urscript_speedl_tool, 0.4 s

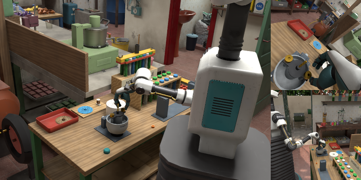R -26 737 1330, 0 100 0, -81 -1 58, 29, tips 14 24 125, 23 69 125, 6 68 125, -10 40 66, -21 39 60. Base. Camera 881, 3 43 90, 100 -6 0

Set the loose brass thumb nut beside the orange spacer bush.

speedl(in_tool([0.052, 0.032, 0.003, 0.00, 0.00, 0.00]), a=5)
rq_move(181)
set_thumb([0.000, 0.005, -0.002])
set_index([0.000, 0.000, 0.000])
set_middle([0.000, 0.000, 0.000])
set_ring([0.000, 0.000, 0.000])
set_little([0.000, 0.000, 0.000])
set_base([0.000, 0.000, 0.000])
